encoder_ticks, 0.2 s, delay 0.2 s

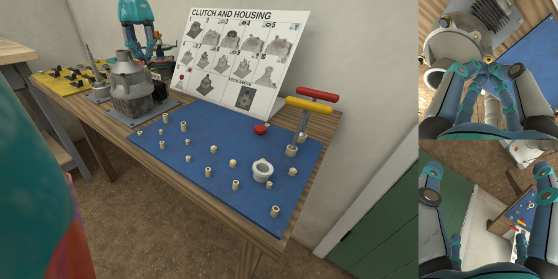R joints 121 70 -78 96 127 -109 -32, 383 -249 1301, 0 0 -100, 0 100 0, 126, tips 0 -73 123, 72 0 123, 0 72 123, -72 0 123. L joints 60 101 -77 96 -78 69 16, 371 579 968, 0 1 -100, 99 15 0, 6, tips 0 9 123, 10 0 123, 0 -10 122, -11 0 123. Torso joints 483. Base. Head 47 37. Camera 135 64 1090, 54 58 -61, 73 -68 0
3426,2847,1166,3139,3488,808,1681,126,0,-73,123,72,0,123,0,72,123,-72,0,123,2726,3203,1171,3143,1164,2836,2226,6,0,9,123,10,0,123,0,-10,122,-11,0,123,483,0,0,2048,2585,2474

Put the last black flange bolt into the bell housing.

3426,2848,1166,3140,3488,808,1681,126,0,-73,123,72,0,123,0,72,123,-72,0,123,2711,3191,1164,3145,1155,2813,2235,0,0,2,120,1,0,118,0,-3,119,-1,0,118,483,0,0,2048,2584,2473
